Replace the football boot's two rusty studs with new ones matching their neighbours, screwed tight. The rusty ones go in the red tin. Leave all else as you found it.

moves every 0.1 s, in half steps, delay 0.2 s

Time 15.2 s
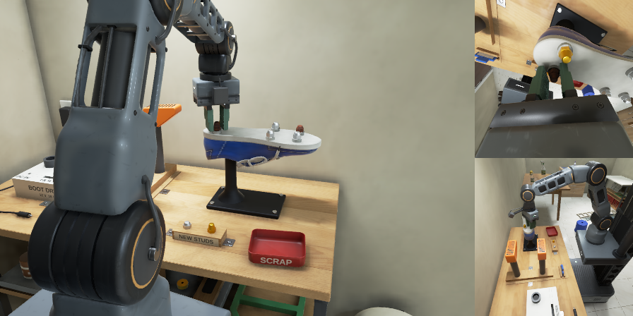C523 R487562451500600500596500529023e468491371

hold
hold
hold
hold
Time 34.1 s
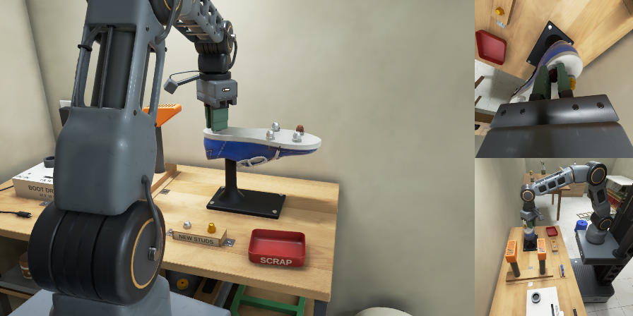C523 R487562451500600500439500580015e468491371

R500500500498384501500
R500500500498382501500
R500500500498382501500
R500500500501384502500
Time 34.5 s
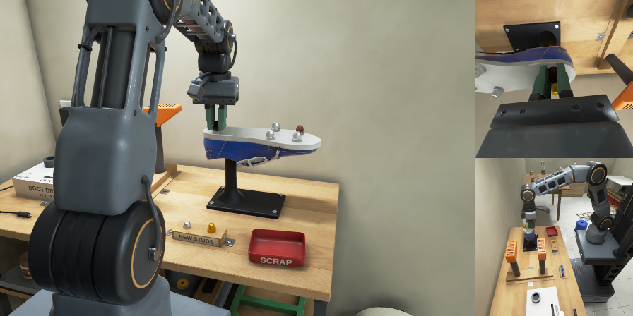C523 R487562451500600500400500505015e468491371

R500500500501382502500
R500500500498382501500
R500500500498382501500
R500500500501382502500
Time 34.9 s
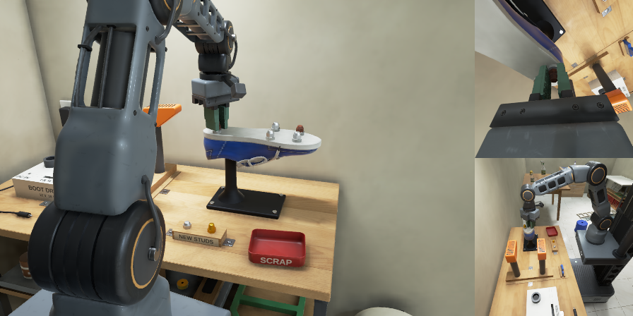C523 R487562451500600501433500426015e468491371

R500500500501384502500
R500500500500384500500
R500500500498386501500
R500500500498414501500
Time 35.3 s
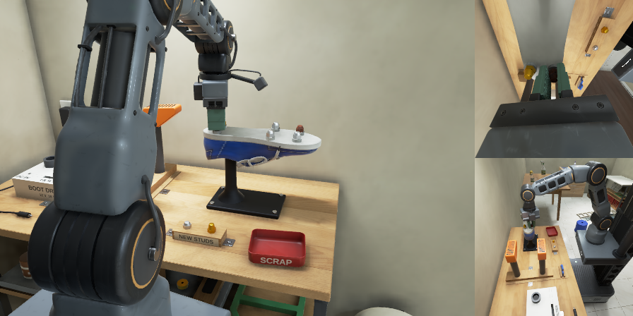C523 R487562451500600500525500403015e468491371

R500500500500444500500
R500500500500472500500
hold
hold
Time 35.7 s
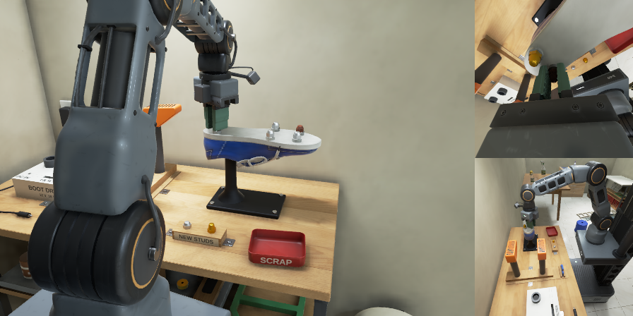C523 R487562451501600500571500429015e468491371

R500500500500500500510
R500500500500500500508
hold
hold
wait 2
